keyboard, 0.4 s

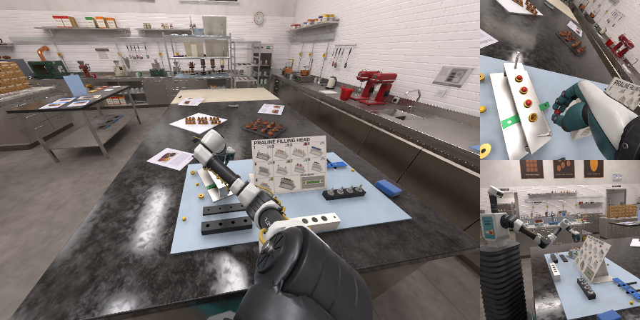R -85 480 660, -5 100 5, 38 -3 93, 7, tips 16 34 125, 24 55 125, 6 58 125, -10 43 56, -22 41 51. Base. Head -58 34. Camera 666, 0 57 82, 100 0 0

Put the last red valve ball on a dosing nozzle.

> a27 f42 w3 k2 l2 x7 thumb -1 0 0
